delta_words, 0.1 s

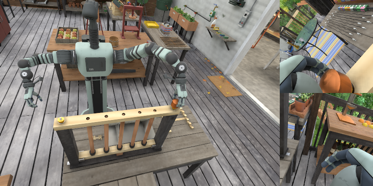R -580 856 704, 49 87 -8, -17 0 -99, 45, tips 13 10 104, 20 68 105, 5 68 105, -8 34 55. L 312 616 615, 0 100 0, -26 0 97, 43, tips 13 -12 104, 20 -68 105, 5 -67 105, -8 -36 46. Base. Camera 1814, 10 68 73, 99 -15 0

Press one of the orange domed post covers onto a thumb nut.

R right 0 close 1t500500500i500500500m500500500r500500500 L down 6 close 15t501483497i499509499m500509498r500500500 B500500500
